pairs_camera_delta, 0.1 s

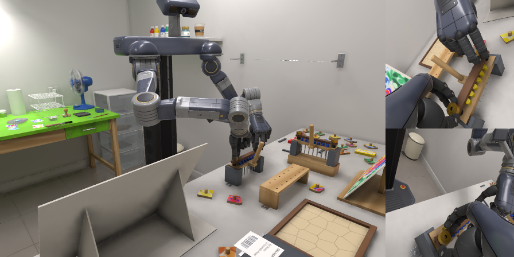R 167 106 982, 1 96 29, 28 -28 92, 34, tips 15 22 124, 24 71 125, 6 71 126, -10 40 66, -22 39 59. L 273 80 1081, 1 96 29, -19 -29 94, 17, tips 15 -29 124, 24 -60 126, 6 -61 125, -10 -43 56, -22 -42 51. Base. Camera 509, -1 -96 -29

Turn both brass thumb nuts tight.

R: position x=+0 y=+3 z=+1 rotation rx=-0.1 ry=-11.0 rz=-3.3 grip=-1 thumb thumb_x=+0 thumb_y=+0 thumb_z=+0 index index_x=+0 index_y=-1 index_z=+0 middle middle_x=+0 middle_y=+0 middle_z=+0 little little_x=+1 little_y=+0 little_z=+0 | L: position x=+1 y=+0 z=+1 rotation rx=+0.0 ry=+0.1 rz=+0.1 grip=-15 thumb thumb_x=+0 thumb_y=-17 thumb_z=-6 index index_x=-3 index_y=+12 index_z=-5 middle middle_x=+0 middle_y=+6 middle_z=-2 ring ring_x=+0 ring_y=+0 ring_z=+0 little little_x=+0 little_y=+0 little_z=+0 | base forward=+0 left=+0 turn_left=+0.0
